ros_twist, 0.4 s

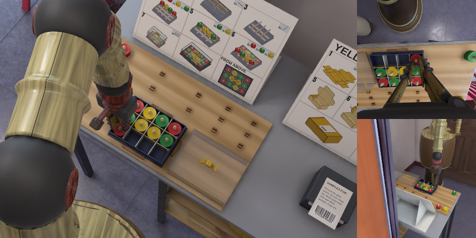R 466 20 59, 0 0 -100, 34 94 0, 17. Camera 2 -177 1347, 37 3 -93, 20 -98 5

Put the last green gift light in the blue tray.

twist: {linear: {x: 0.046, y: 0.125, z: 0.056}, angular: {x: 0.00, y: 0.00, z: 0.00}}
gripper: {position: 0.020}
